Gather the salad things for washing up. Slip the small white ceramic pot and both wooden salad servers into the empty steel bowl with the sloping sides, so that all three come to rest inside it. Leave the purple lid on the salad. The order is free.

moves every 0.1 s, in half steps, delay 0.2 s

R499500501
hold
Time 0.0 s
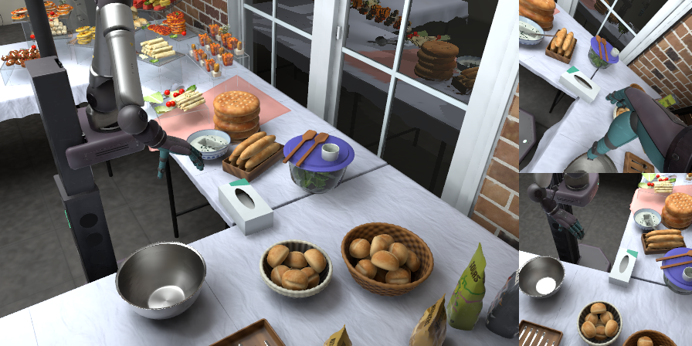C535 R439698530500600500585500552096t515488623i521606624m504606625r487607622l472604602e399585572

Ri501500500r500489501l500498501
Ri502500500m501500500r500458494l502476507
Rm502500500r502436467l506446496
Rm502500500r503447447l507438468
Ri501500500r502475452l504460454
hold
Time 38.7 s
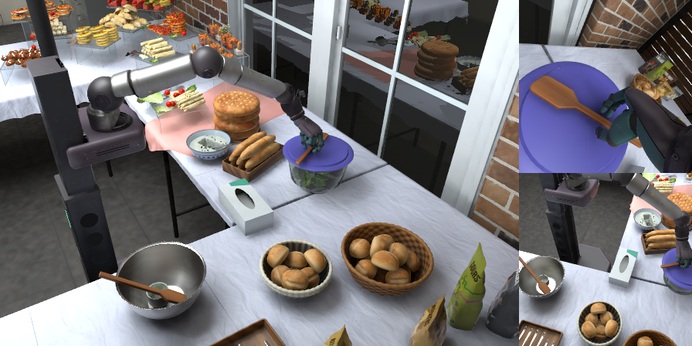C535 R548735623500600500588500452027t515525624i524568626m506567625r490540561l479539555e456639594

Rr500501497l500501498
hold
hold
R480490483
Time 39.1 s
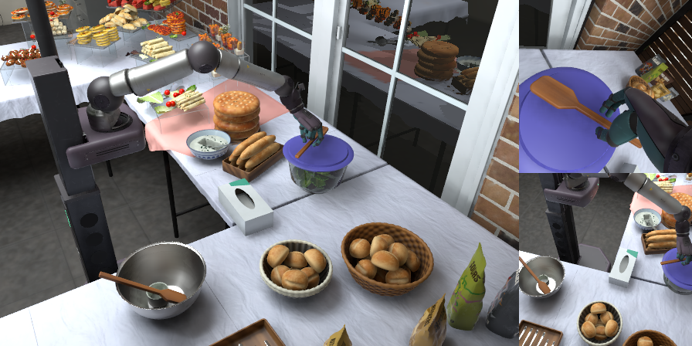C535 R547728622500600500588500452027t515525624i523568626m506567625r490540558l479539553e454634592

R459484464r500501499l500501499
R436478439499504501500
R419478420498508504500e461430451
R408480411497512506500r499502499l500501499e456430448
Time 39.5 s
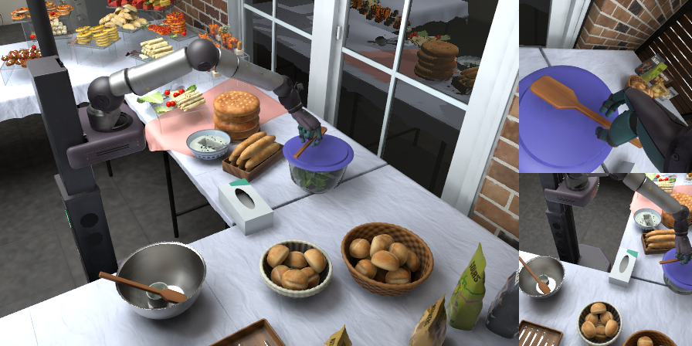C535 R545727620500600500588500452027t515525624i523568626m506567625r490541557l479540552e453631590

R403484405495516507500e453432454
R401488403497522508500e454438461
R401490403495524510500e455446465
R401494403495526513500e456454470
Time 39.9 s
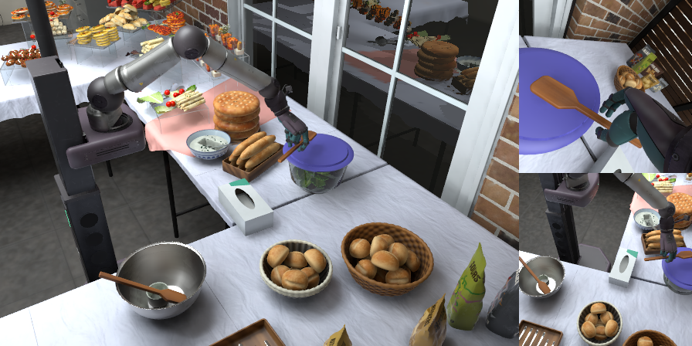C535 R530724605498600499585501447027t515525624i523568626m506567625r490543556l478542551e446618582

R400496402495528513500e458458471
R400496402494528514500e459462472
R401496403492528512500e460466474
R401496403492528512500e462468475
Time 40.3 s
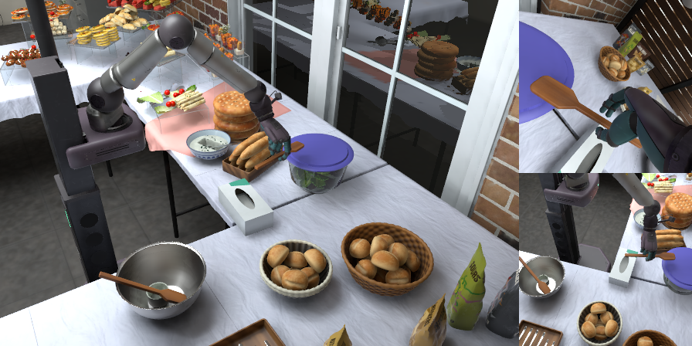C535 R515723590492600497577504436027t515525624i523568626m506567625r490543556l478542550e437609576

R401498403494528511500e462470475
R401498403495528513500e462472475
R401498403495528513500e462476475
R403496402494528511500e463478477
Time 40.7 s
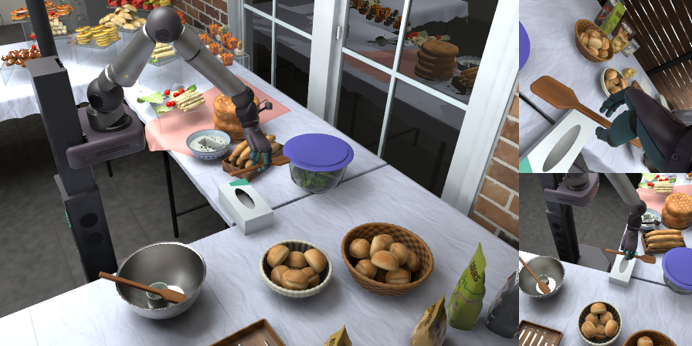C535 R498723573485599495564506424027t515525624i523568626m506567625r490543556l478542550e430603572

R401496403494528511500e463482477
R401496403492528512500e466484477
R400498402494528514500
R400498402495528513500
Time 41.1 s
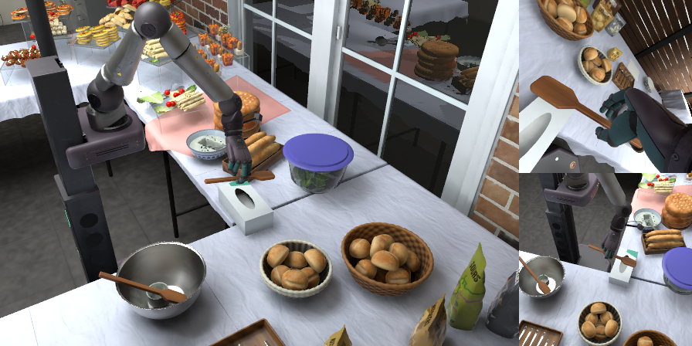C535 R481722556477597495550507414027t515525624i523568626m506567625r490543556l478542550e424598567

R400498402494530511500
R400496402494528511500e472492475
R401496403492528512500t501522493i499487496e473496470
R401498403495528513500e476500468
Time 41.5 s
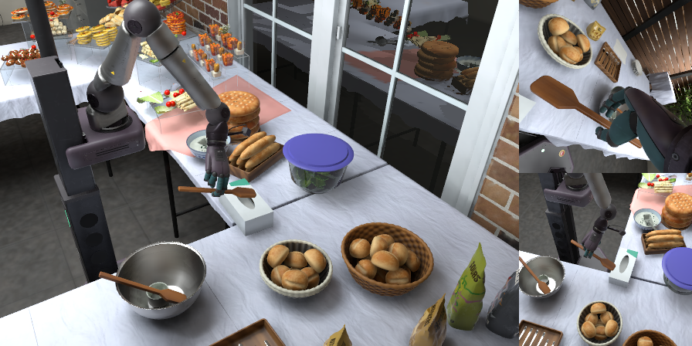C535 R462722536469595497532507405027t515525624i523568626m506567625r490543556l478542550e418596564

R400500402494528511500e480502469
R403502402494528511500e482506468
R401504403494526511500e485510465
R403508402494526511500e486514461
